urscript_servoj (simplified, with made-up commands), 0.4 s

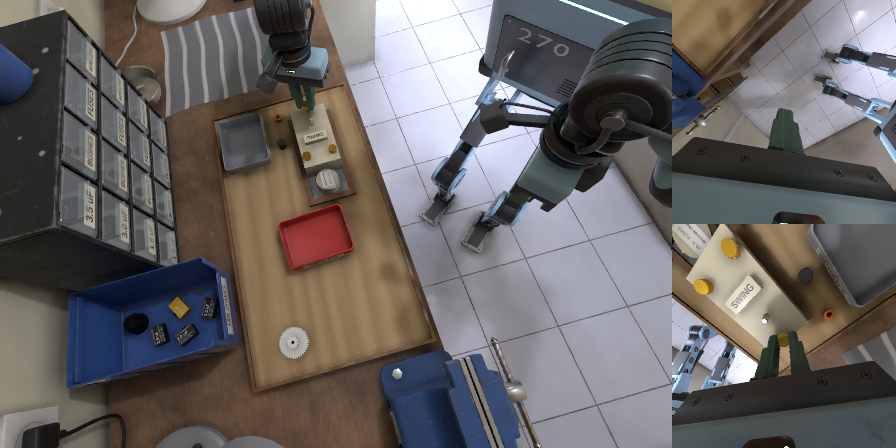R joints 134 76 -107 119 -86 88 -161, 413 -381 974, 1 0 -100, 40 -91 0, 14. L joints 129 23 -83 105 106 -99 -3, 426 55 1085, 0 0 -100, -100 -4 0, 0. Torso joints 424. Base. Camera 720 6 1532, -22 -28 -93, -61 79 -9
right: servoj([2.3354, 1.3246, -1.8688, 2.0808, -1.4935, 1.5419, -2.8133])
right: rq_move(222)
left: servoj([2.2521, 0.3937, -1.4464, 1.8306, 1.8479, -1.7238, -0.0557])
left: rq_move(255)
set_torso([0.424])
set_base([0.000, 0.000, 0.0000])

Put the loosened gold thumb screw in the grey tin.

right: servoj([2.3742, 1.2847, -1.8593, 1.9115, -1.4584, 1.5874, -2.1030])
right: rq_move(232)
left: servoj([2.2510, 0.3939, -1.4473, 1.8312, 1.8475, -1.7227, -0.0557])
set_base([0.000, 0.000, -0.0002])
